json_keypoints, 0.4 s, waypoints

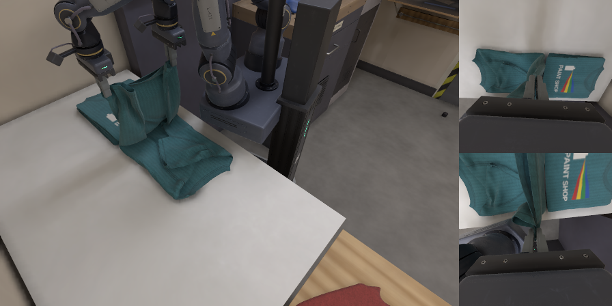R 228 230 288, 7 -2 -100, 98 -21 7, 5. L 281 466 291, 6 -1 -100, 98 -21 6, 4. Base. Camera -362 833 756, 34 -57 -75, -85 -52 0
{"right": {"points": [220.2, 231.6, 407.6, 216.0, 232.1, 287.0, 240.2, 226.9, 288.7]}, "left": {"points": [273.9, 466.9, 410.7, 292.1, 463.3, 291.6, 269.2, 468.2, 290.3]}, "base": [0.0, 0.0, 0.000]}

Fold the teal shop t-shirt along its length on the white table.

{"right": {"points": [248.3, 226.6, 407.7, 243.4, 227.3, 287.1, 269.4, 221.7, 289.0]}, "left": {"points": [301.6, 461.3, 410.0, 318.7, 458.0, 290.9, 298.6, 462.3, 289.6]}, "base": [-25.7, 4.1, 0.000]}
